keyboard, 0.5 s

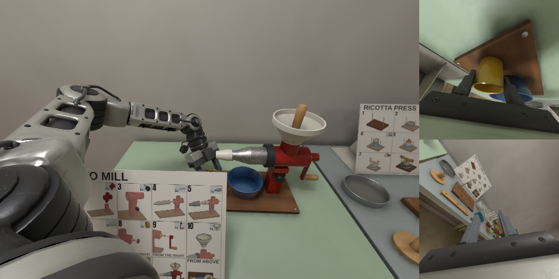R 614 239 -192, 38 4 92, 25 -97 -6, 41. L 14 443 407, 38 82 -42, 74 0 68, 57. Base. Head 42 34. Camera 497, 0 56 83, 100 0 0

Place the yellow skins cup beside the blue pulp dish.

L> f1 z16
